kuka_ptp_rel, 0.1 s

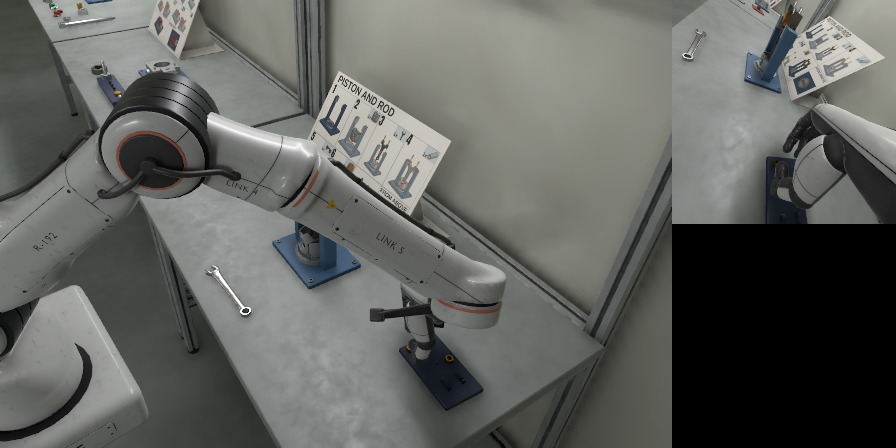R joints 36 44 86 -116 -71 83, 614 -242 37, -1 1 -100, 58 82 0, 9, tips 24 45 155, 25 88 157, 9 62 106, -14 57 94, -30 55 85. Torso joints 530. Base. Camera 127 -633 778, 49 62 -62, 78 -62 0

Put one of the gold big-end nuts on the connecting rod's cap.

PTP_REL {A1 -0.01, A2 0.59, A3 -0.04, A4 0.05, A5 0.49, A6 -0.59}
GRIP(9.1)
